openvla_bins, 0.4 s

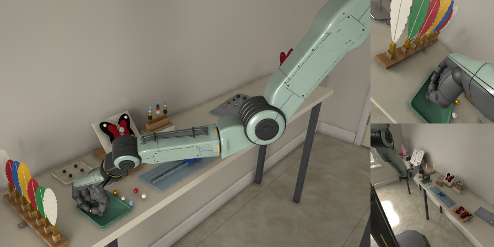R -270 254 1015, -3 89 45, -87 -24 43, 0, tips 22 43 128, 25 68 130, 8 52 84, -13 48 74. Base. Camera 694, 3 -89 -45

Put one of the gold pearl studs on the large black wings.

130 114 123 128 128 128 0 128 128 128 128 127 129 128 128 127 128 128 128 128 128 128
